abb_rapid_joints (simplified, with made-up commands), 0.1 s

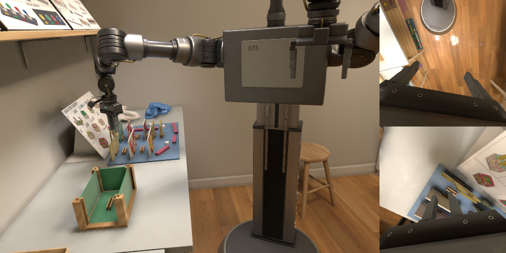R joints 105 36 102 103 67 7 -35, 220 -685 166, 0 0 -100, -25 -97 0, 26. L joints 141 26 -99 129 -69 44 -162, 356 150 439, 0 0 -100, 0 100 0, 110. Torso joints 766. Base. Camera 1134 149 576, -84 -41 -34, -41 91 -8
T_ROB_R: MoveAbsJ [104.6,36.3,102.0,103.3,67.5,6.7,-35.3], v10, fine, tool0;
T_ROB_R: g_MoveTo 25.9;
T_ROB_L: MoveAbsJ [140.6,26.0,-98.5,129.4,-69.3,43.6,-161.7], v10, fine, tool0;
T_ROB_L: g_MoveTo 110.0;
Set_torso [765.6];
Set_base [0.0,0.0,0.0];

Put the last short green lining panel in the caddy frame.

T_ROB_R: MoveAbsJ [104.6,43.8,98.9,98.2,69.8,7.7,-48.1], v300, fine, tool0;
